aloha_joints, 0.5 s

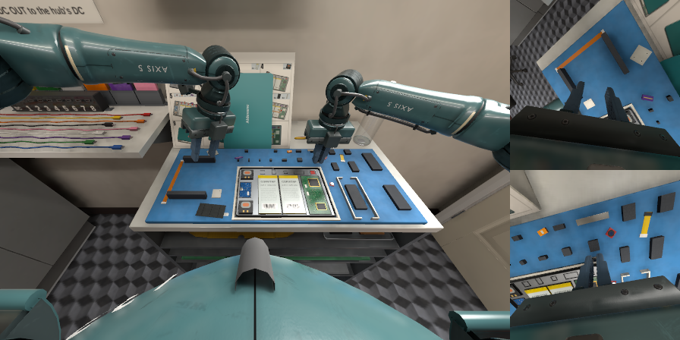R joints 92 41 -90 93 -89 91 -128, 498 -194 40, 0 0 -100, -1 -100 0, 8. L joints 112 22 -109 93 -74 99 107, 452 135 99, -6 34 -94, 66 -70 -29, 39. Torso joints 260. Base. Head 0 46. Camera 110 0 389, 70 0 -72, 0 -100 0
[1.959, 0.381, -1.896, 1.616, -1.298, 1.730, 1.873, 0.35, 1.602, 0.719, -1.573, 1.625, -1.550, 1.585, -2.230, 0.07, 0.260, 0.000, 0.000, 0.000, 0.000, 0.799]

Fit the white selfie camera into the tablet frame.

[1.959, 0.381, -1.896, 1.615, -1.298, 1.730, 1.873, 0.35, 1.620, 0.554, -1.550, 1.678, -1.529, 1.611, -2.012, 0.00, 0.260, 0.000, 0.000, 0.000, 0.001, 0.798]
